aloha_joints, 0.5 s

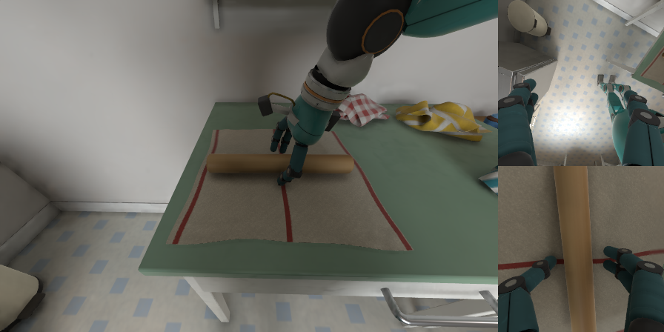R joints 69 64 -82 118 61 -59 96, 423 -180 825, 25 15 -96, 92 -35 19, 70, tips 0 -46 145, 12 41 146, -12 42 146. L joints -15 142 21 76 -41 92 -87, 401 441 1219, 0 0 -100, 1 -100 0, 126, tips 0 75 145, 12 -74 147, -12 -74 147. Torso joints 487. Base. Head -19 41. Camera 188 -27 1052, 71 -24 -66, -32 -95 0
[-0.268, 2.483, 0.363, 1.330, -0.709, 1.604, -1.511, 1.00, 0.000, 0.075, 0.145, 0.012, -0.074, 0.147, -0.012, -0.074, 0.147, 1.203, 1.121, -1.424, 2.058, 1.058, -1.036, 1.675, 0.56, 0.000, -0.046, 0.145, 0.012, 0.041, 0.146, -0.012, 0.042, 0.146, 0.487, 0.000, 0.000, 0.000, -0.331, 0.722]

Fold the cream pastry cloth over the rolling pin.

[-0.265, 2.483, 0.363, 1.330, -0.710, 1.605, -1.511, 1.00, 0.000, 0.075, 0.145, 0.012, -0.074, 0.147, -0.012, -0.074, 0.147, 1.250, 1.165, -1.387, 2.124, 1.127, -1.092, 1.677, 0.55, 0.000, -0.045, 0.146, 0.012, 0.040, 0.147, -0.012, 0.040, 0.147, 0.487, 0.000, 0.000, 0.000, -0.330, 0.722]
